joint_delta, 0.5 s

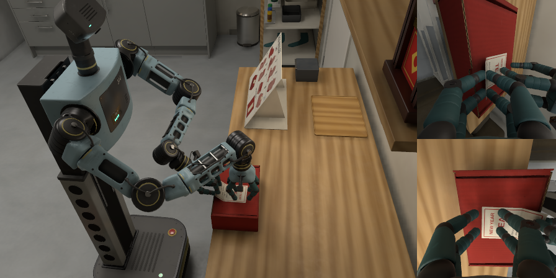R joints 56 21 -54 76 52 -99 -140, 548 -128 101, 3 0 -100, -100 -2 -3, 31, tips 19 -20 131, 19 27 134, -19 26 133, -19 -20 131. L joints 59 -2 -95 93 12 -92 -86, 454 -114 100, 73 -3 -69, 68 -4 73, 0, tips 19 5 130, 19 -7 130, -19 -6 131, -19 5 130. Torso joints 749. Base. Camera 622 -899 1033, -17 73 -66, 98 15 -8

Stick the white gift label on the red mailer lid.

R480572520520518515449493t500500501i500493498m500495498r500500500 L499499500499499501500500t500490495i500515493m500516492r500485492 B500500500
